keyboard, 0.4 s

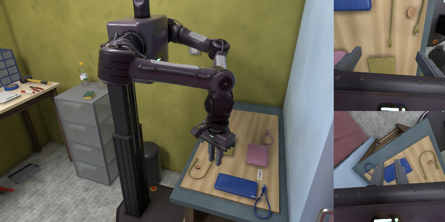R 139 523 625, 0 100 0, -63 0 78, 20. L 197 668 918, 0 100 0, -87 0 49, 110. Base. Camera 1650, -2 47 88, 100 4 0

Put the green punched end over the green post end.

L> a1 f9 w1 x40
